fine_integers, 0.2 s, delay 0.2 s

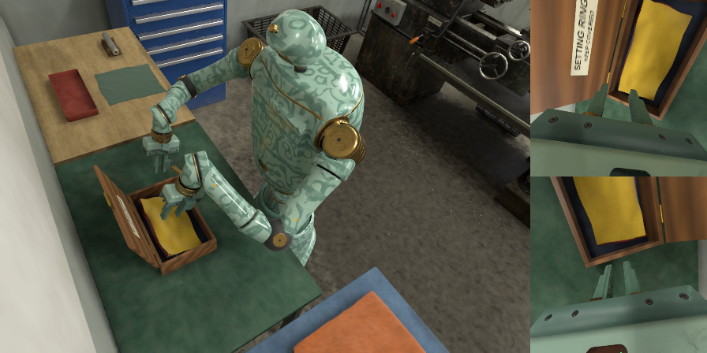R 483 -157 125, 26 18 -95, 97 -3 26, 18. L 530 81 190, 41 -10 -90, -91 -5 -41, 37. Base. Camera 672 665 1077, -40 -50 -77, -84 53 10
48272,-15696,12507,21632,21468,4849,1827,52976,8059,18973,-20517,20004,-5497,3685,0,0,0

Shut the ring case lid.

43845,-23727,13587,21976,22011,4082,1827,56912,4240,26853,-19346,19159,-5752,5285,16,-3,2
